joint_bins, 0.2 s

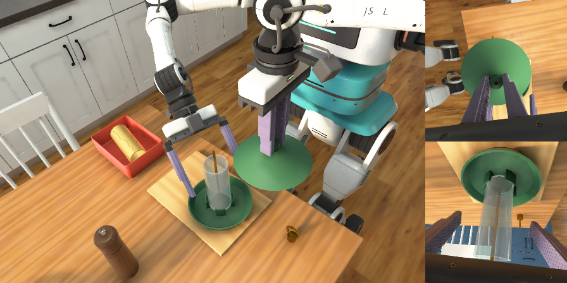R joints 89 37 -101 96 -70 37 -31, 512 11 870, 14 69 -71, -98 20 0, 128. L joints 125 28 -107 89 120 -92 151, 463 132 1037, -1 1 -100, 100 8 -1, 24. Torso joints 298. Base. Camera 787 379 1450, -43 -57 -70, -74 67 -9

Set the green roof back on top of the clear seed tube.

119 136 127 129 129 125 116 255 122 101 128 102 131 130 128 3 128 128 128 128
